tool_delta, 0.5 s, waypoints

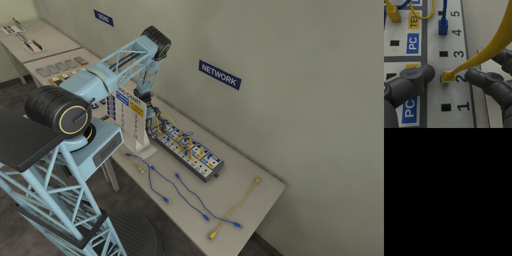R -153 984 988, 44 71 -55, -75 -5 -66, 40, tips 0 -30 173, 30 63 180, 0 33 170, -30 91 178. Base. Camera 1050, 4 69 73, 100 -6 0

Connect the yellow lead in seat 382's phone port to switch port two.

R499498503500500498508t500494506i500491498m500500500r500490502 B500500500
